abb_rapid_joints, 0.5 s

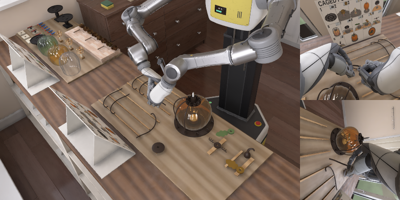R joints 41 49 -51 111 75 -46 -69, 635 -101 925, 57 21 -80, -37 93 -2, 0, tips 19 44 123, 22 58 124, 7 48 68, -12 47 61. L joints 84 34 -94 93 76 -43 81, 661 -61 957, -39 -32 -86, -92 20 34, 0, tips 18 -43 122, 20 -58 123, 7 -47 76, -11 -42 68. Torso joints 785. Base. Camera 1386 620 1903, -51 -51 -69, -63 77 -10
T_ROB_R: MoveAbsJ [41.5,49.0,-50.7,111.3,75.2,-46.3,-68.6], vmax, fine, tool0;
T_ROB_R: g_MoveTo 0.0;
T_ROB_R: Set_thumb [18.6,44.5,122.6];
T_ROB_R: Set_index [21.5,57.8,124.1];
T_ROB_R: Set_middle [6.6,48.3,67.6];
T_ROB_R: Set_ring [-11.6,46.9,60.6];
T_ROB_L: MoveAbsJ [84.4,33.7,-93.9,92.6,76.4,-43.0,81.3], vmax, fine, tool0;
T_ROB_L: g_MoveTo 0.0;
T_ROB_L: Set_thumb [18.5,-43.2,121.9];
T_ROB_L: Set_index [19.9,-58.3,123.2];
T_ROB_L: Set_middle [7.0,-47.1,75.6];
T_ROB_L: Set_ring [-11.0,-41.9,68.1];
Set_torso [785.3];
Set_base [0.0,0.0,0.0];

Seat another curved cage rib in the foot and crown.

T_ROB_R: Set_thumb [23.6,55.4,117.7];
T_ROB_R: Set_index [21.9,46.8,117.9];
T_ROB_R: Set_ring [-11.6,47.0,60.6];
T_ROB_L: Set_thumb [20.4,-52.8,118.1];
T_ROB_L: Set_index [21.2,-48.8,118.1];
T_ROB_L: Set_middle [6.9,-47.0,75.3];
T_ROB_L: Set_ring [-11.0,-38.2,67.2];
Set_base [-0.2,-0.2,0.0];
